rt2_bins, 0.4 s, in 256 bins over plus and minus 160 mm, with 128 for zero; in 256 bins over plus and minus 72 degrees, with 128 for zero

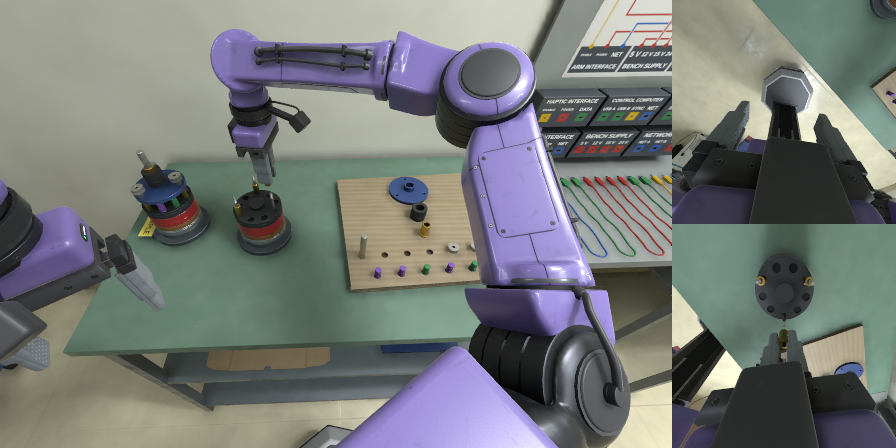R 581 -193 213, 0 0 -100, 74 -67 0, 13. L 349 85 307, 0 0 -100, 0 -100 0, 94. Base. Head -34 49. Camera 115 -44 592, 55 -37 -75, -57 -83 0

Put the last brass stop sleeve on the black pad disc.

0 128 127 114 128 128 128 236 128 128 128 128 128 128 0 128 128 128 128 128
